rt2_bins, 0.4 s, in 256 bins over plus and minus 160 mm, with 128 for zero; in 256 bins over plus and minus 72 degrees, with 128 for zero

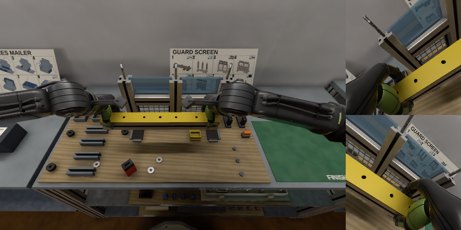R 457 -121 196, 0 0 -100, 100 0 0, 40, tips 15 20 124, 23 75 125, 6 75 125, -10 43 56, -22 42 51. L 458 209 196, 0 0 -100, -100 0 0, 40, tips 15 -19 124, 23 -74 125, 6 -74 125, -10 -43 56, -22 -42 51. Base. Head 0 49. Camera 103 1 626, 66 0 -75, 0 -100 0

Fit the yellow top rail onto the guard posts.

0 139 118 200 128 128 128 188 128 128 128 128 128 128 128 128 128 128 128 128 128 128 128 139 118 200 128 128 128 188 128 128 128 128 128 128 128 128 128 128 128 128 128 128 128 128 128 128 128 128
